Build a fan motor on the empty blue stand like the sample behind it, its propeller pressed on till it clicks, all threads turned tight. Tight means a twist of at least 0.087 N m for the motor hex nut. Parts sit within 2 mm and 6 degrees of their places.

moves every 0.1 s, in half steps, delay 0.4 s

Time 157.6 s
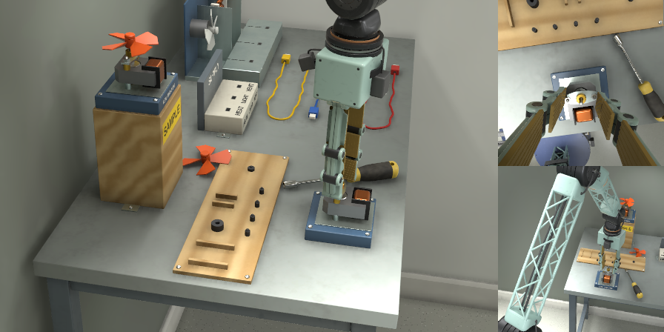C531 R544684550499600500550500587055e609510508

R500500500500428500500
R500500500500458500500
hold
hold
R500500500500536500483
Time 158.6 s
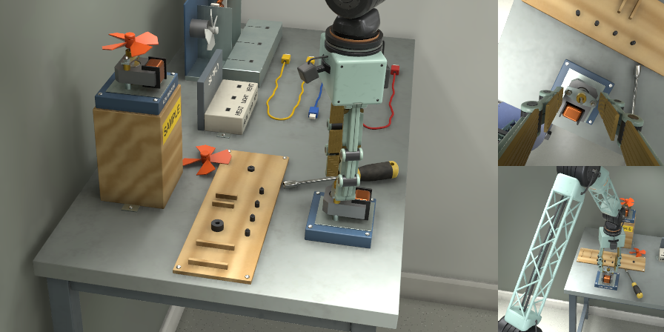C531 R544684550500600500502500600065e609510508

R498500501500476500500
R500498500500430500500
R500498500500416500500
R500498500500416500500
R500500500500436500482
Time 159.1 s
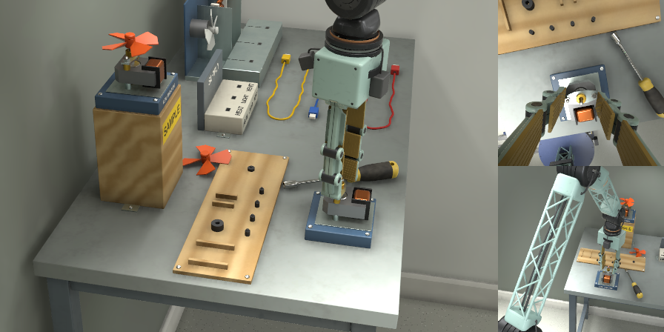C531 R544684550500600500542500591067e609510508

R500502500500498500500
R500502500500556500500
R500502500500582500500
R500502500500586500500
R500502500500584500508
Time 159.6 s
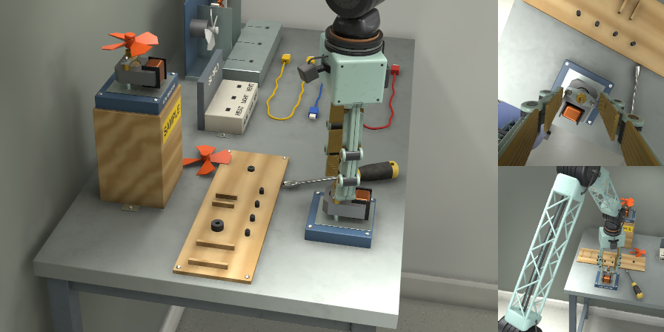C531 R544684550500600500490500600057e609510508

R500500500500534500500
R500500500500466500500
R500498500500424500500
R500498500500416500500
R500498500500416500500
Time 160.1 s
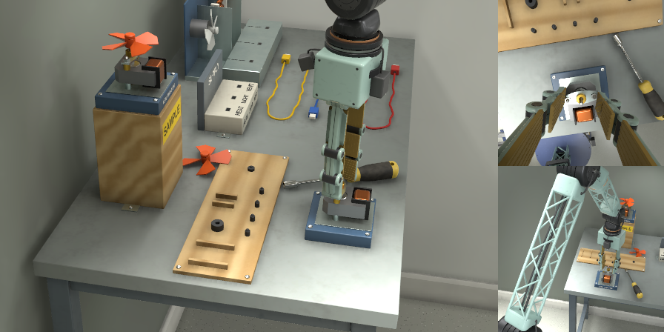C531 R544684550500600500549500587057e609510508

R500500500500432500500
R500502500500466500500
hold
R500500500500500500500
hold
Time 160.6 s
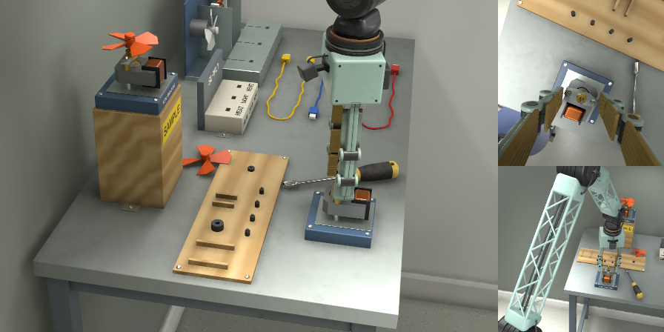C531 R544684550500600500481500598066e610510508

hold
R500500500500536500487
R500502500500570500500
R500502500500558500500
R500500500500494500510
R500498500500440500507
R500498500500438500500
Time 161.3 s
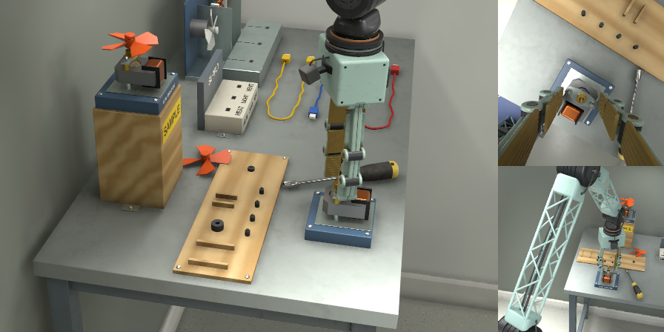C531 R544684550500600500495500600066e609510508

R500500500500468500500
hold
hold
hold
hold
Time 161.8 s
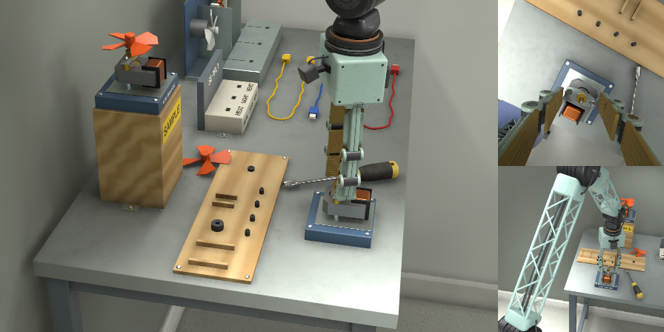C531 R544684550500600500478500598066e609510508

R500480500
R501462502500506500500
R501454504500526500500
R500464510500546500460
R500480513500562500460
R501492514500570500460
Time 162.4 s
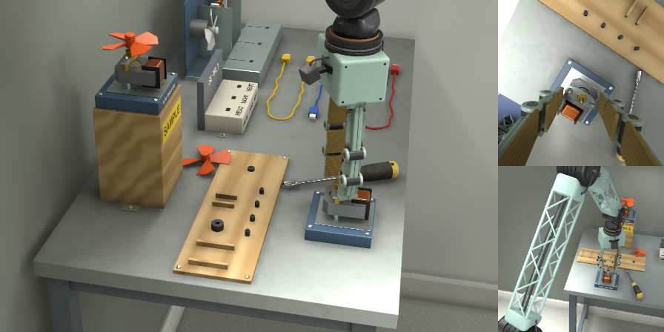C531 R544681550500600500478500597066e612509506

R500502516499574498460
R501504514499574498471
R500502513500572500500
R500502513501572502500
R500502513500574500500
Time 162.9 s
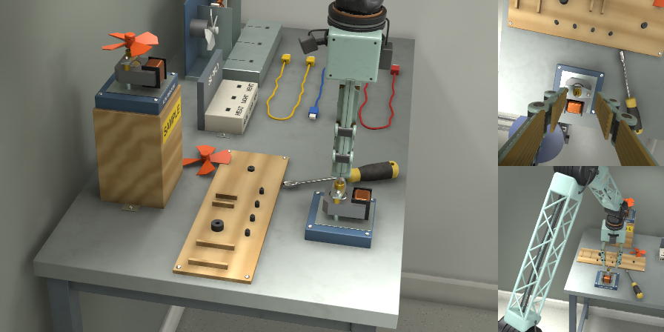C531 R544675553500600500527500596038e614507507

R501502514500572500500
R500508513500564500500
R500518510500554500500
R501530507500532500500
R500536503502512499500
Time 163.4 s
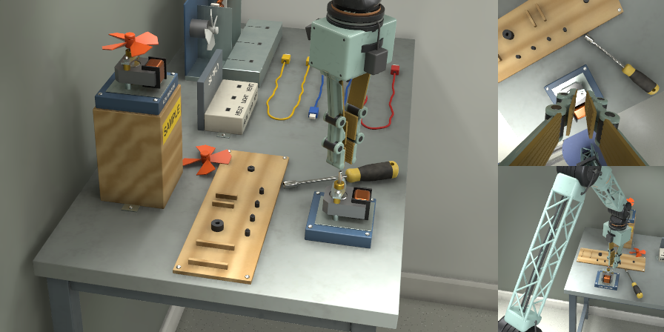C531 R545675557500600500582500557017e614508509

R500532500
R500526500
R503514500
R500504500
hold
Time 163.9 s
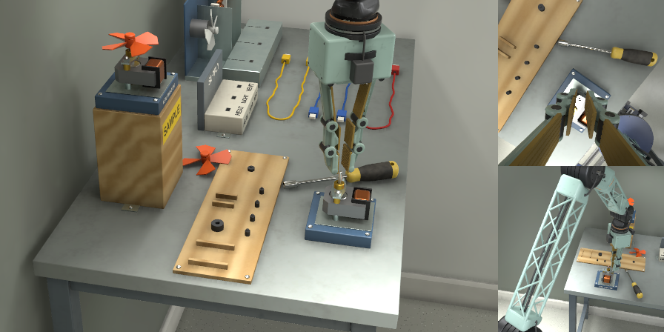C531 R545682559500600500596500527017e610512512

hold
R500500500500500500484
hold
hold
hold
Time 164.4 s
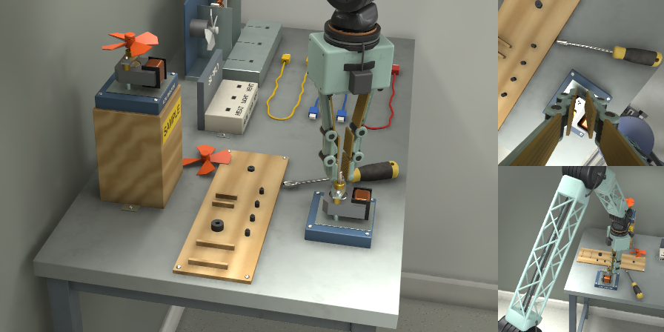C531 R545684558500600500596500527017e609512513

hold
hold
hold
hold
R503502500500534500500
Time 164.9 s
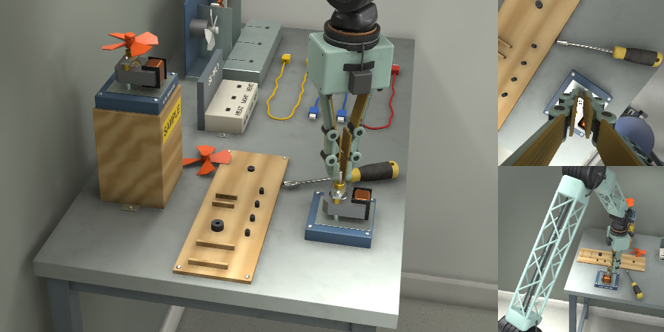C531 R545685558500600500596500527009e609513513

R506502501500568500500
R507502499500582500500
R507502499500584500500
R506502498500586500500
R506502498499564498500
R502502499500530497500
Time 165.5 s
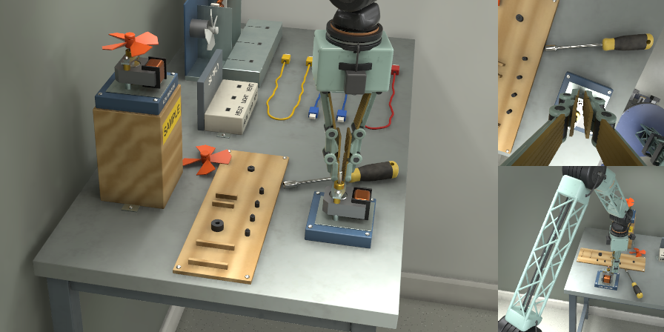C531 R545685559499600500599501489009e610512513

R500502500500508497500
R500502500500502500500
hold
R500502500500500500510
R500500500502500499507
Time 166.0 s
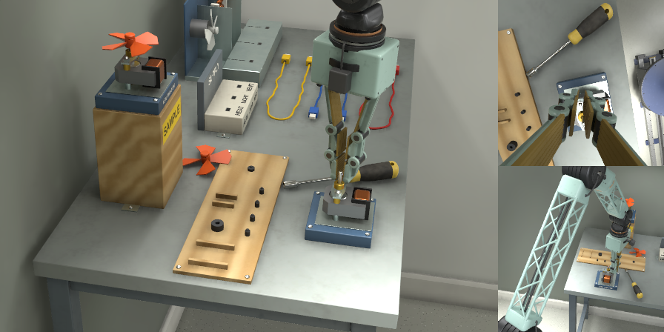C531 R546685558500600501585500447010e610512512

hold
hold
hold
R500500500
hold
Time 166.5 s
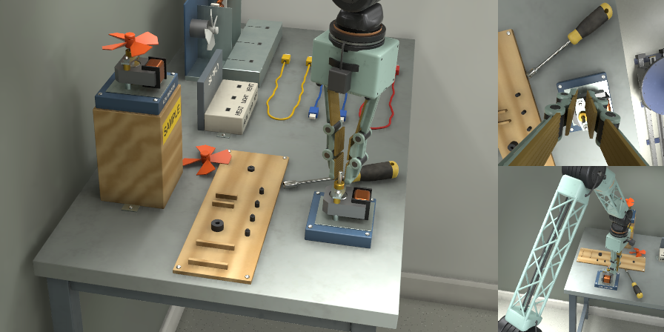C531 R547684558500600500585500447017e610512512

hold
R500482500
R500462497500496500500
R498448484500478500500
R493450468500460500500
R491464453500442500500
R491478446499432498500
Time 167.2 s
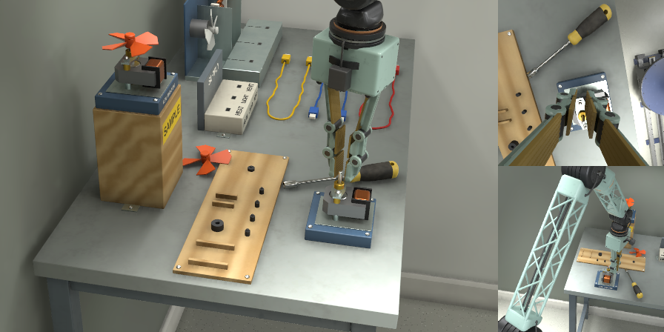C531 R547681558500600500585500448017e612510511

R489492447499432498500
R489504453499440498500
R495522468497458500500
R498538484497478500500
R499544496
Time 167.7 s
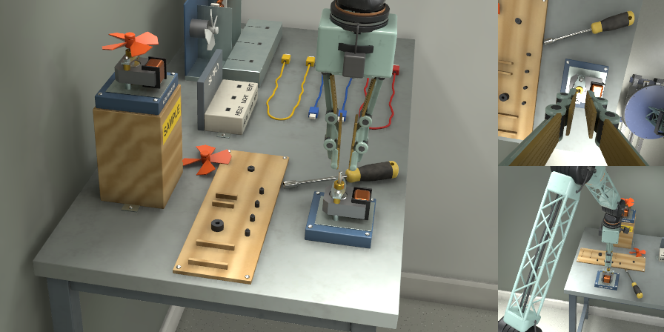C531 R544672546500600501600500497017e615504502

R499540498
R498534501
R500526500
R502514499
R500504500501500502500
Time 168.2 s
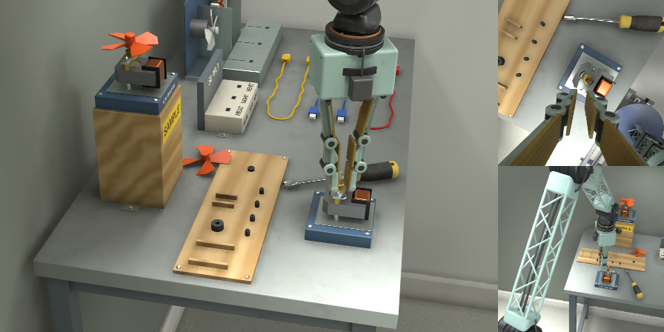C531 R543681542500600500598500518017e610508502

hold
hold
R500500500500500500483
hold
hold
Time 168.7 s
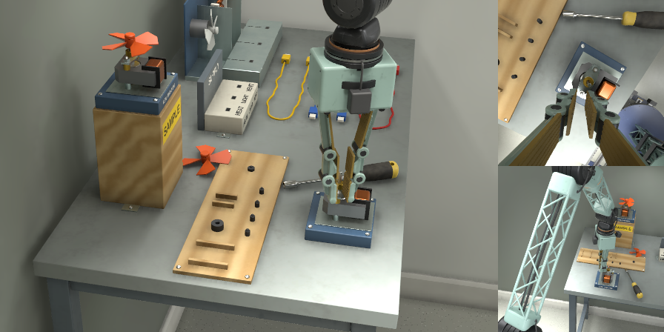C531 R543685542500600500598500517017e609509503

hold
hold
hold
hold
hold
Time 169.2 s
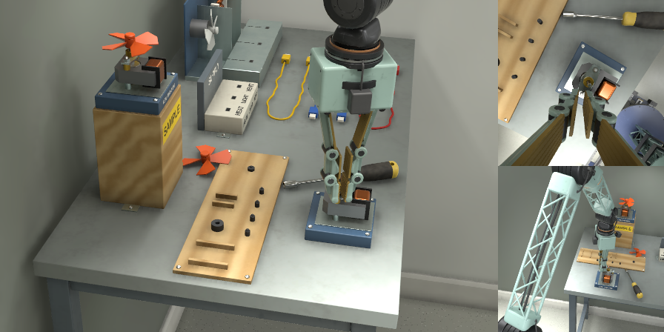C531 R543685542500600500598500517009e609509503

R497502500500534500500
R494502499500568500500
R493502501500584500500
R494502502500586503500
R494502502498586504500
R495502504500564503500
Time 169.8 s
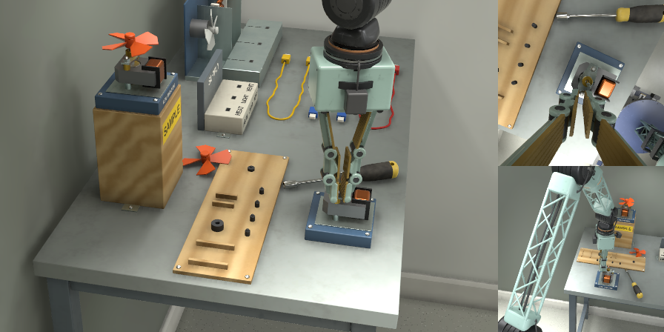C531 R543685542501600501600499494009e608510503

R498502501500532500500
hold
R500502500
R500502500498500501510
R500500500498500501507
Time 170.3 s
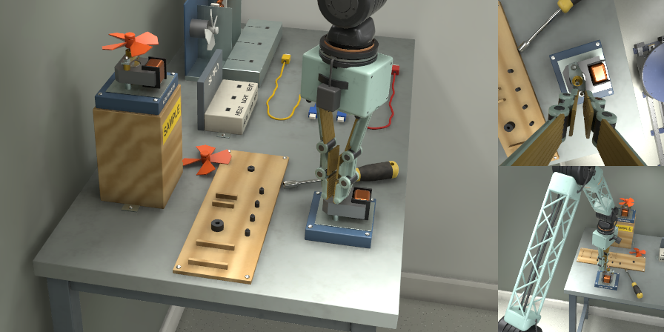C531 R541685542500600500579500439010e607510504

hold
hold
hold
hold
hold
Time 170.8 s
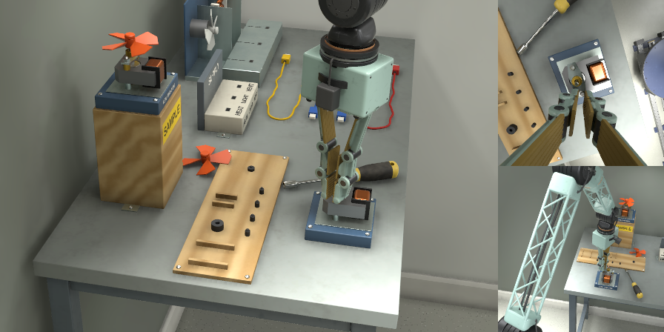C531 R542685542499600500579500438019e608510504

hold
R498480501
R497456502500496500500
R489436511502484499500
R479438524500470497521
R462464540502452496500
R449494552503436498500
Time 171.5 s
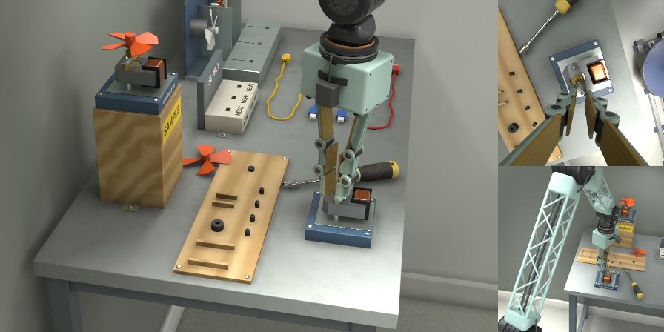C531 R541680543499600500579501439017e610508502

R440516557503428498500
R442518558503428498500
R442516558506428501500
R442518558507428502500
R443518560505426503500
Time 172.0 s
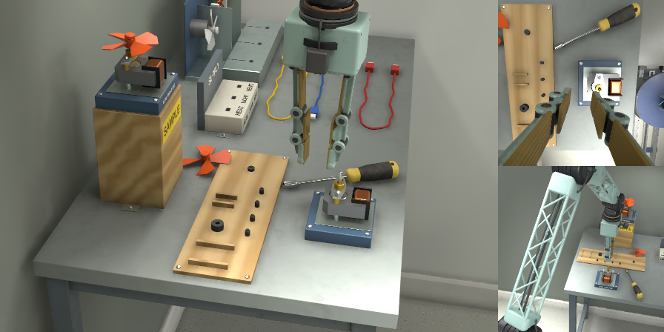C531 R531673553501600502598499481038e607511505

R443518560505426503500
R443518560505428503500
R442518558507428505500
R440518560507428505500
R442518558505428506500
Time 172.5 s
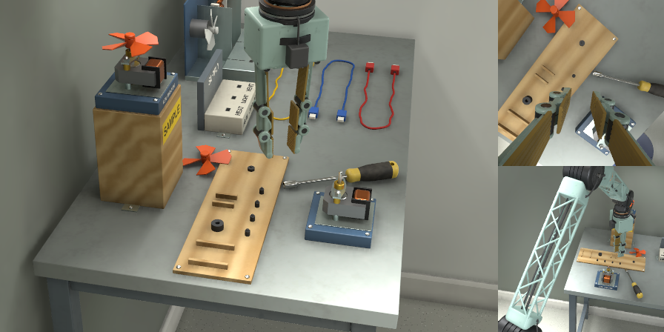C531 R515677569500600504588498547038e596522514

R442516558505428506500
R443518560505428506500
R442518558503428508500
R442520558503428508500
R446528555503434508500
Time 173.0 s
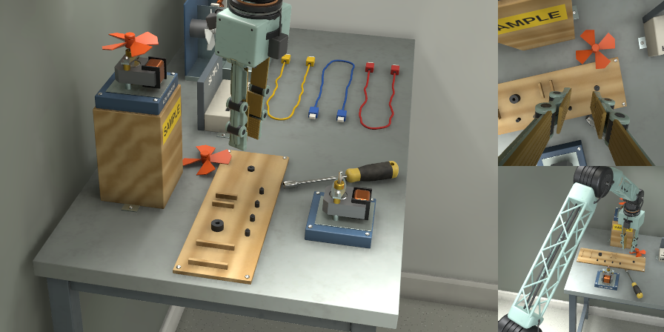C531 R500681584494600504541498591038e588535524

R455538546502444506500
R472546529502466506500
R489544511
R500526500
hold
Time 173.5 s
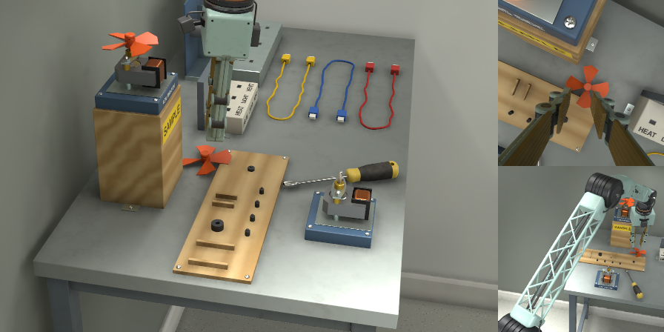C531 R486687598490599500480498598038e581552535

R500500500501500502500
hold
hold
R502516499500500500492
R502530499
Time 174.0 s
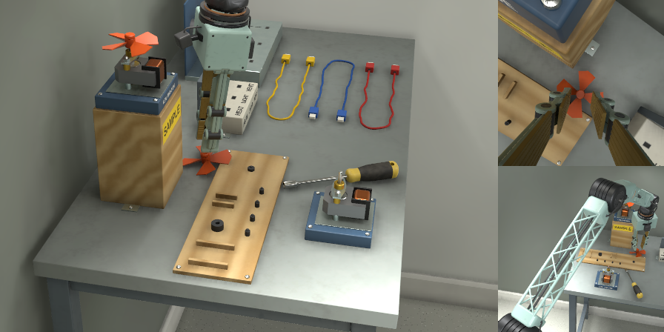C531 R485693600488599500475497597038e580555537

R500538500
R500530500
R500518500
hold
hold
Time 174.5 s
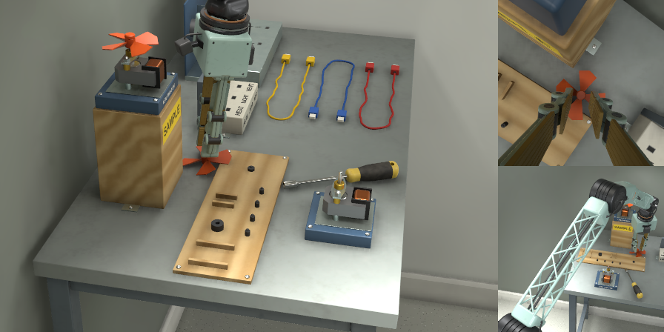C531 R485698600488599500475497597030e578557538

R500504500500500500470
hold
hold
hold
hold
hold
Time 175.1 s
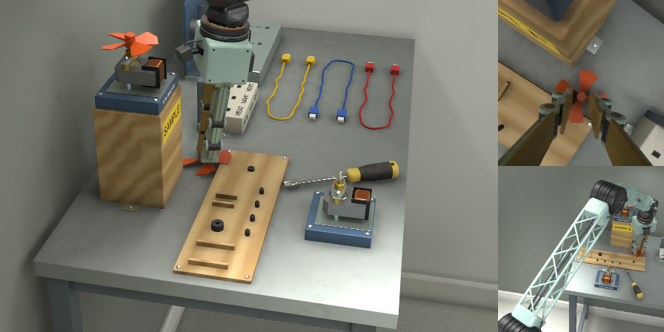C531 R485699600488599500475497597029e578558538

hold
hold
R516490498
R534476491
R555458472500500503500
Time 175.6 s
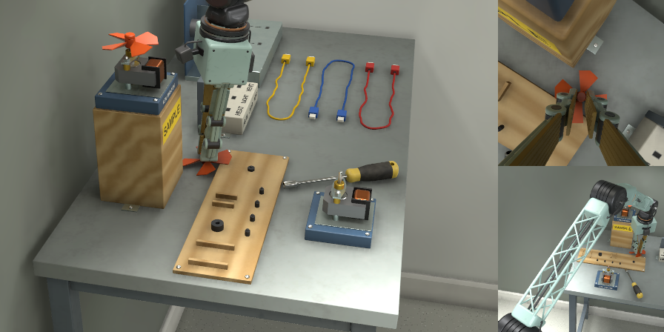C531 R485700599488599500475497597016e578558538

R566452458498500504500
R576452445497500502500
R578454437494500502500
R578456434
R578454434494500499500
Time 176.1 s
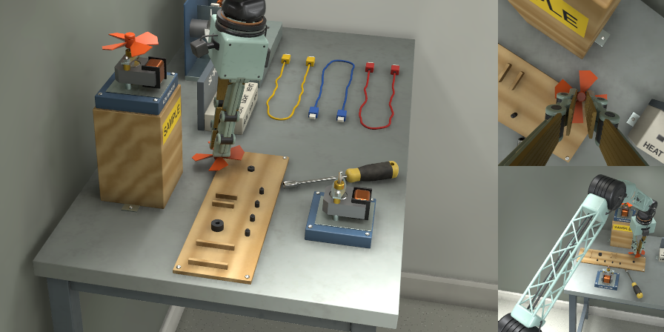C531 R495693594485599501475496597016e586544534

R575454434493500501500
R577454432493498501500
R578456434493498501500
R576456435493498501500
R576456435493498501500
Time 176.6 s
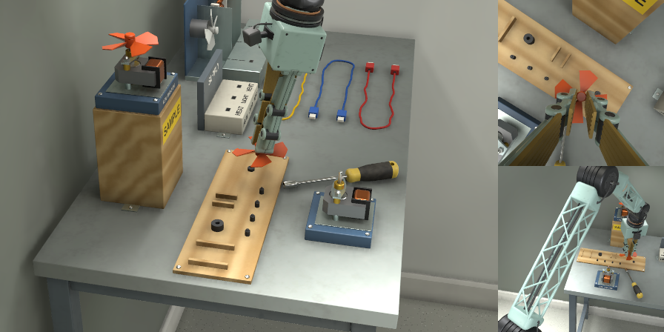C531 R516681577480598499476496597016e604521523

R575456434493500501500
R573460435493500501500
R567468443
R544498463494498499500
R521526481
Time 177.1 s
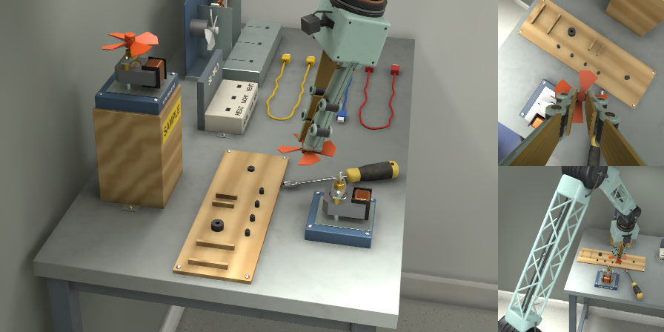C531 R536669560476597497476497597016e622504510

R503538495
R499528498
R498514501
hold
R500500500
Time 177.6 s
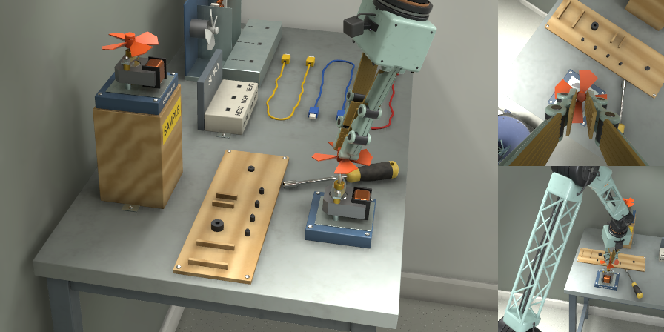C531 R547670551475597494475500597016e628500506

hold
hold
R500504500
R499510498
R499514498
R500510500
